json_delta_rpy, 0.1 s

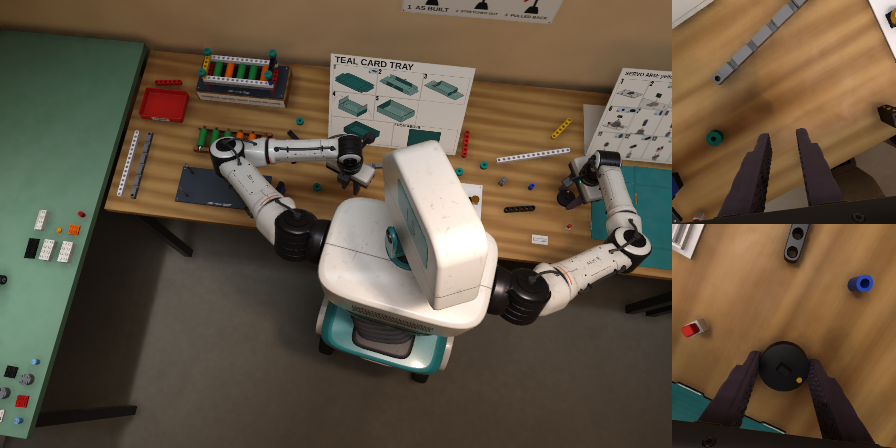R 516 -445 15, 0 0 -100, 88 48 0, 53. L 328 203 120, 1 1 -100, -25 -97 -1, 28. Base. Camera -209 29 1524, 28 12 -95, 28 -96 -4

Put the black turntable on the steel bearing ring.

{"right": {"position": {"x": -0.1, "y": 0.0, "z": 7.7}, "grip": 0.32}}
